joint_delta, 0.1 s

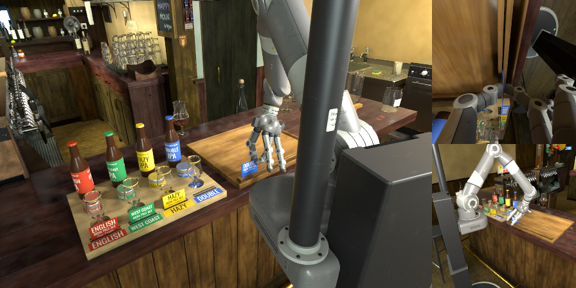R joints -16 34 -33 118 22 69 101, 469 3 77, -19 35 -92, -95 -29 9, 0, tips 0 -12 175, 30 108 170, 0 8 177, -30 103 173. Torso joints 987. Base. Camera -376 403 622, 85 -25 -46, -29 -95 -4

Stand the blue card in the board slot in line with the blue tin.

R477472492508482511524501t500510496i500499501m500485493r500496502 B500500500
